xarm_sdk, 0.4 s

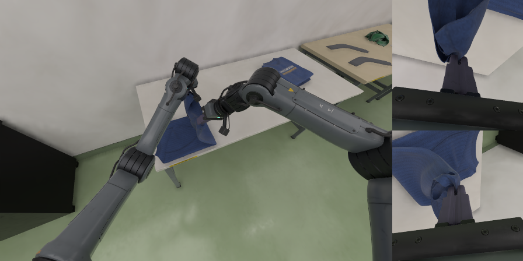R 572 22 1059, 13 56 -82, -42 78 47, 3. L 751 115 1060, 48 16 -86, -46 88 -9, 3. Base. Head 6 57. Camera 229 7 1516, 54 5 -84, 10 -100 0
right.set_servo_cartesian([571.6, 21.6, 1059.4, 150.2, 19.5, -162.7])
right.set_gripper_position(26)
left.set_servo_cartesian([750.7, 115.5, 1060.0, -174.3, 29.7, -149.6])
left.set_gripper_position(28)
base.move(0.0, 0.0, 0.0)
head.move(5.7, 57.4)

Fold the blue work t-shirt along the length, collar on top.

right.set_servo_cartesian([565.6, 33.2, 1050.9, 151.7, 19.2, -162.0])
right.set_gripper_position(1)
left.set_servo_cartesian([744.4, 127.2, 1051.3, -172.0, 29.1, -148.4])
left.set_gripper_position(9)
base.move(0.1, -0.2, 0.0)
head.move(5.6, 57.4)
